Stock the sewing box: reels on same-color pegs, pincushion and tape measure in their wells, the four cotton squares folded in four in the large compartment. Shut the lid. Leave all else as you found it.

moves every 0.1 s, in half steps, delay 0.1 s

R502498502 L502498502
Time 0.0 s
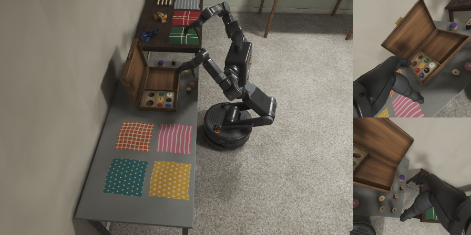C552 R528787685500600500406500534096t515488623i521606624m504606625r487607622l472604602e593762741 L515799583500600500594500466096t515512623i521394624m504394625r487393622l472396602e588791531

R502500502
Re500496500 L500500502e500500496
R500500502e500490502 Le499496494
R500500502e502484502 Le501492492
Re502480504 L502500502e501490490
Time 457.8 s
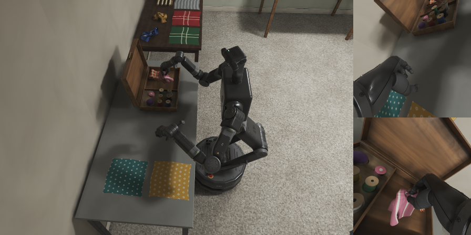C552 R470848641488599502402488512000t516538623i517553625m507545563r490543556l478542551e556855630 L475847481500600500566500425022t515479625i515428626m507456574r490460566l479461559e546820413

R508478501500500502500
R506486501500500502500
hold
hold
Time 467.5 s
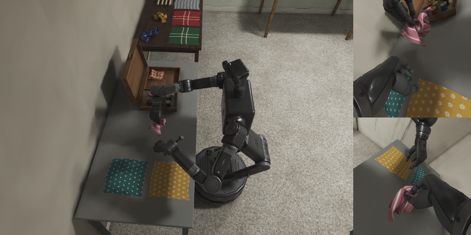C552 R466832501500600500489500401000t516538623i517553625m507545563r490543556l478542551e513819574 L473847452500600500566500424022t515479625i515428626m507456574r490460566l479461559e544820384

R498508498
R496518496
R495526494
R493534493
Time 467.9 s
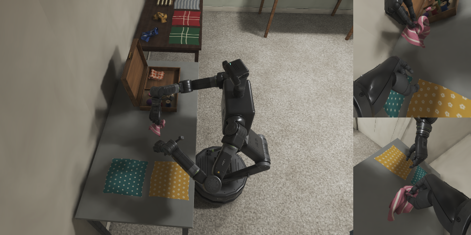C552 R465836499500600500489500401000t516538623i517553625m507545563r490543556l478542551e514820573 L473847452500600500566500424022t515479625i515428626m507456574r490460566l479461559e544820384

R489538491
R487540489
R489542489
R491544495
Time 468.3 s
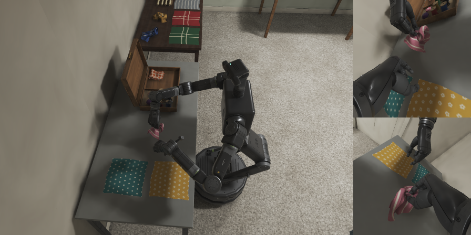C552 R462845497500600500489500401000t516538623i517553625m507545563r490543556l478542551e515823570 L473847452500600500566500424022t515479625i515428626m507456574r490460566l479461559e544820384

R494542505498500502500
R500538516496500502500
R504536526494500501500
R505532530494500501500
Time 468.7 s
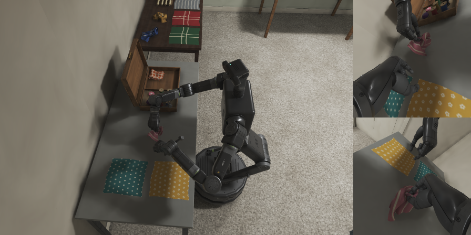C552 R461853499500600498489498401000t516538623i517553625m507545563r490543556l478542551e517828572 L473847452500600500566500424022t515479625i515428626m507456574r490460566l479461559e544820384

R507534531494500501500
R509532533494500501500
R509530533494500501500
R509530533
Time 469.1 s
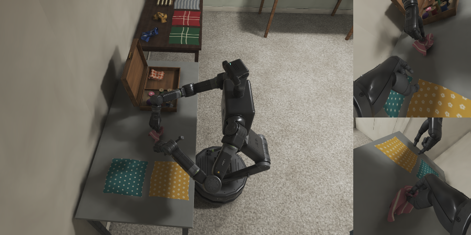C552 R463860505499600494489494401000t516538623i517553625m507545563r490543556l478542551e521834578 L473847452500600500566500424022t515479625i515428626m507456574r490460566l479461559e544820384

R509532533498500500500
R509532533
R509532533502500500500
R509532531504500500500
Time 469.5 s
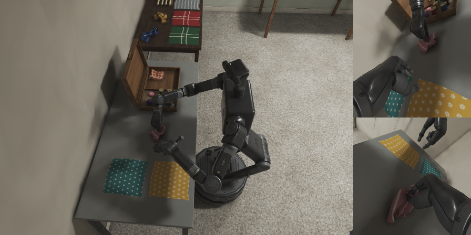C552 R464867512499600493489493401000t516538623i517553625m507545563r490543556l478542551e525838583 L473847452500600500566500424022t515479625i515428626m507456574r490460566l479461559e544820384

R509532529506500499500
R509532531506500499500
R509530529506498499500
R509526527506500499500
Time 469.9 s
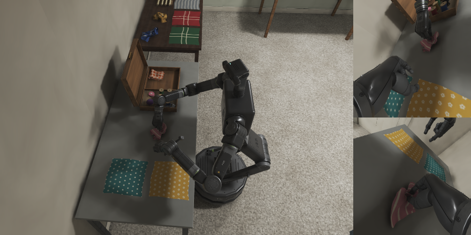C552 R466875519500600498490498401000t516538623i517553625m507545563r490543556l478542551e528840586 L473847452500600500566500424022t515479625i515428626m507456574r490460566l479461559e544820384

R508520523504500500500
R506514516502500500500
R503510512
R503504506
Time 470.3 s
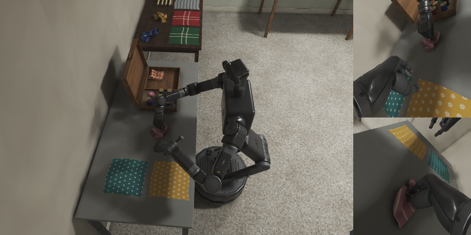C552 R467878521500600500489500401000t516538623i517553625m507545563r490543556l478542551e529841588 L473847452500600500566500424022t515479625i515428626m507456574r490460566l479461559e544820384

hold
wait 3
R502500502
R502506502
R502510502
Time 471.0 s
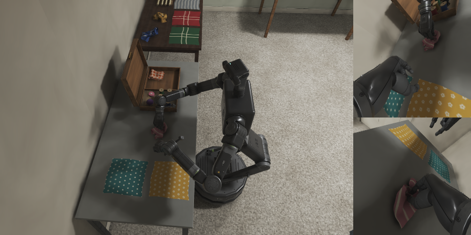C552 R467878521500600499489499401000t516538623i517553625m507545563r490543556l478542551e530841588 L473847452500600500566500424022t515479625i515428626m507456574r490460566l479461559e544820384

R502508502
R502504502
hold
hold
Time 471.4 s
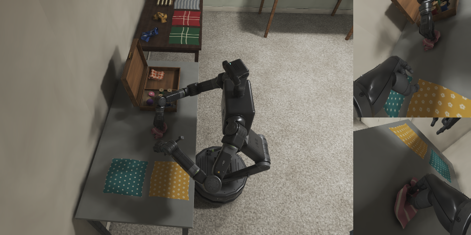C552 R467880521500600499489499401000t516538623i517553625m507545563r490543556l478542551e530842588 L473847452500600500566500424022t515479625i515428626m507456574r490460566l479461559e544820384

R500502502
hold
R502500502
hold
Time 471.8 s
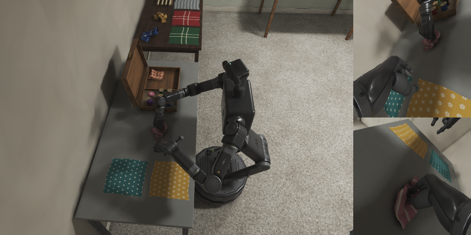C552 R467880521500600499489499401000t516538623i517553625m507545563r490543556l478542551e530842588 L473847452500600500566500424022t515479625i515428626m507456574r490460566l479461559e544820384

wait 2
Rt502523490i504478489m500500501
Rt501508496i501492496m500499504r500500503l501498502
Rt500490500i499512500m500497506r501497505l501498506
Rt500482501i499520501m499499509r500498509l500498505
Rt499480502i498522502l500499503
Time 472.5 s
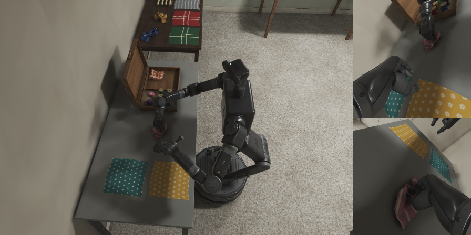C552 R467880522500600499489500401007t516531623i516562624m506543569r490540562l479540556e530842588 L473847452500600500566500424022t515479625i515428626m507456574r490460566l479461559e544820384

Rt499488501i498517500m500501504r500500504l500500502
Rt500496500i499511499m500500502r500500502
Rl501500502
Rt500504500i500505500m500500501l501500502
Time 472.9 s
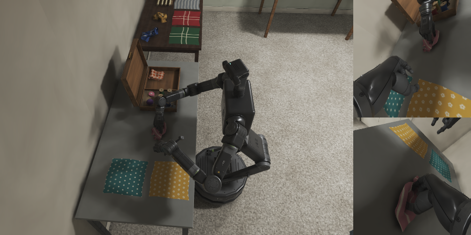C552 R467880522500600500489500401027t515520624i515579624m506543574r490540566l478539558e530842588 L473847452500600500566500424022t515479625i515428626m507456574r490460566l479461559e544820384

Rt501509499i501494500m500501500r500500499
R502500502t501517497i502484499m500500497r500500497l500500499
R502502502t502523494i503476496l500500497
Rt501517495m500500497r500500497l501500497
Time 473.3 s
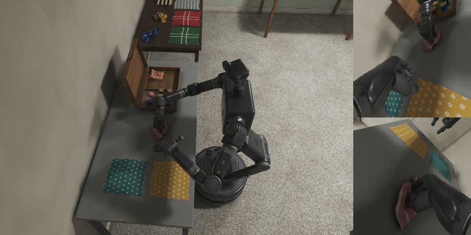C552 R467881522500600499489499401004t516536622i517566623m506543572r490540564l479539558e530842588 L473847452500600500566500424022t515479625i515428626m507456574r490460566l479461559e544820384

R500502502t500507499i500493499m500500497r500500497l501501497
Rt499500501i499500501m500500497r500500497
R502502502t500498502i499502502m500500497r500500497l500500498
Rt500498501i499503501m500500497r500501497l500500498
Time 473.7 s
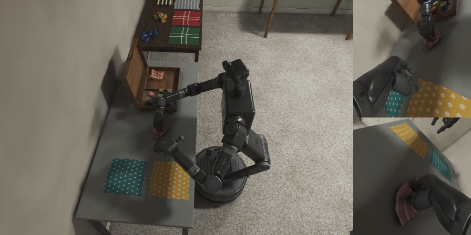C552 R467881522500600499489499401001t515537622i516564624m506543567r490540560l479540554e530842588 L473847452500600500566500424022t515479625i515428626m507456574r490460566l479461559e544820384

Rt500499501l500501498
Rt500499501m500501499r500501499l500501500
R502500502t500498501i500502501m500500501r500500501l500500501
Rt500498501i500502501m500500503r500500503l500499502
Rt500498501i500502501m500500504r500500503l501499503
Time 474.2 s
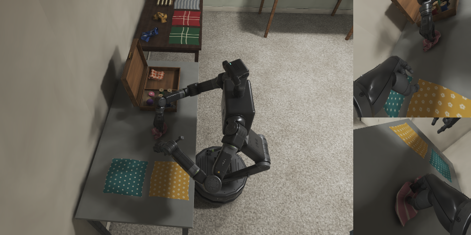C552 R467881522500600499489499401004t515536623i516565625m506544567r490541559l478541554e530842588 L473847452500600500566500424022t515479625i515428626m507456574r490460566l479461559e544820384

Rr500500503
Rm500500503l500500502
Rr500500502
Rm500500502l500500501
R502498502i499501500
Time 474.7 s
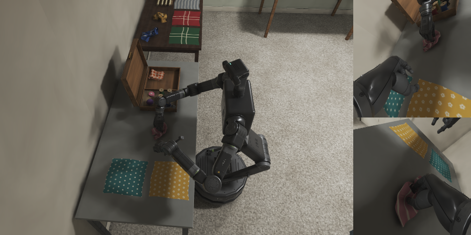C552 R467881522500600499489499401005t515535624i516566625m506543572r490541564l478540557e530842588 L473847452500600500566500424022t515479625i515428626m507456574r490460566l479461559e544820384

R502494502l501499501
R502490500m500500501r500499501
R502478500502502500500
R502466502502504500500
R502456504500506500500
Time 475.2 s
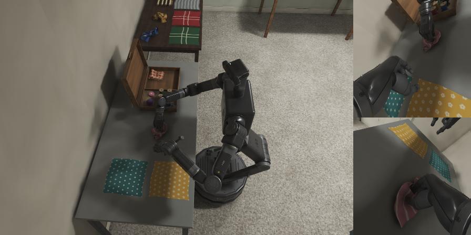C552 R467877521500600500488500401006t515534624i515567625m506543573r490540565l479539558e529841588 L473847452500600500566500424022t515479625i515428626m507456574r490460566l479461559e544820384

R503452506500508500500t500496500i500499500m500500502r500500501l500500501
R503454510500510500500t500488500i500504500
R503460514500514500500t500487500i500506500l500500501
R504466518500518500500t500490500
